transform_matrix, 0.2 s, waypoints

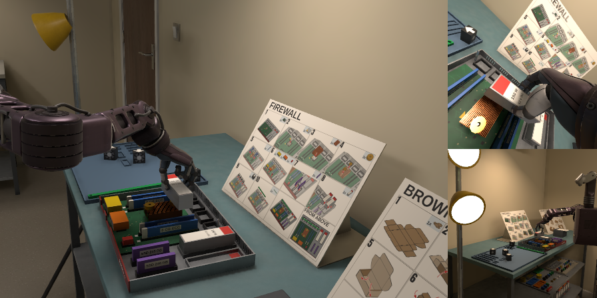R 381 -410 113, 0 1 -100, 90 -44 0, 31, tips 12 17 104, 20 60 105, 5 61 105, -8 36 47, -18 35 43. Base. Camera -286 -1088 554, 73 59 -34, 64 -77 4
matrix: 0.435 0.900 -0.001 0.381 0.900 -0.435 0.006 -0.410 0.004 -0.004 -1.000 0.113; gripper: 0.031; thumb: 0.012 0.017 0.104; index: 0.020 0.060 0.105; middle: 0.005 0.061 0.105; ring: -0.008 0.036 0.047; little: -0.018 0.035 0.043
base: 0.000 0.000 0.000

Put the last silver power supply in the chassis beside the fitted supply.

matrix: 0.585 0.811 0.001 0.375 0.811 -0.585 0.001 -0.430 0.001 0.000 -1.000 0.113; gripper: 0.016; thumb: 0.014 0.039 0.098; index: 0.019 0.049 0.103; middle: 0.005 0.051 0.102; ring: -0.009 0.036 0.046
